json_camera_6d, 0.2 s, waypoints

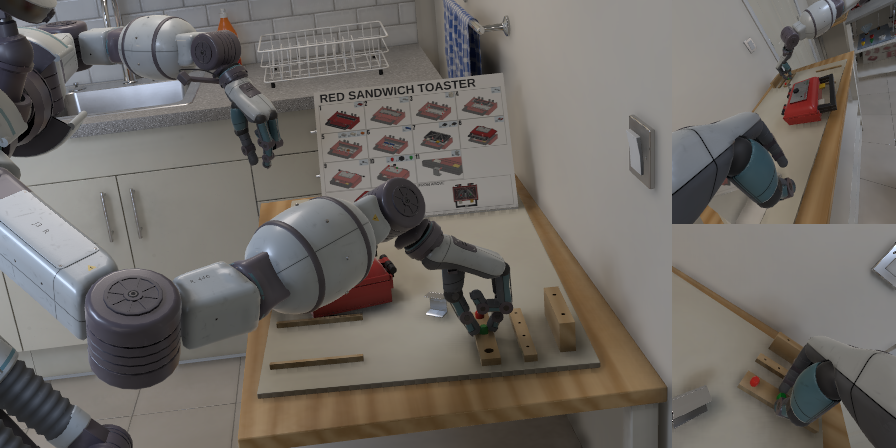R 234 157 1531, 18 92 35, 98 -16 -8, 0, tips 21 43 153, 24 73 154, 8 54 90. L -161 -140 2044, 11 93 36, -73 -16 66, 9, tips 22 -37 153, 23 -79 155, 8 -54 93. Base. Camera 754, -11 -93 -35
{"right": {"position": [0.234, 0.157, 1.531], "rotation": [0.014, -0.357, 0.934, 0.984, -0.159, -0.076], "gripper": 0.000, "thumb": [0.021, 0.043, 0.153], "index": [0.024, 0.073, 0.154], "middle": [0.008, 0.054, 0.090]}, "left": {"position": [-0.161, -0.140, 2.044], "rotation": [-0.674, 0.335, -0.659, -0.730, -0.165, 0.663], "gripper": 0.009, "thumb": [0.022, -0.037, 0.153], "index": [0.023, -0.079, 0.155], "middle": [0.008, -0.054, 0.093]}, "base": [0.000, 0.000, 0.000]}

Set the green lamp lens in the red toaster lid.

{"right": {"position": [0.234, 0.158, 1.531], "rotation": [0.014, -0.357, 0.934, 0.984, -0.160, -0.076], "gripper": 0.000, "thumb": [0.022, 0.057, 0.149], "index": [0.026, 0.060, 0.151], "middle": [0.008, 0.054, 0.086]}, "left": {"position": [-0.161, -0.140, 2.044], "rotation": [-0.674, 0.335, -0.659, -0.730, -0.165, 0.663], "gripper": 0.010, "thumb": [0.022, -0.036, 0.153], "index": [0.023, -0.079, 0.155], "middle": [0.008, -0.054, 0.093]}, "base": [0.000, 0.000, 0.000]}
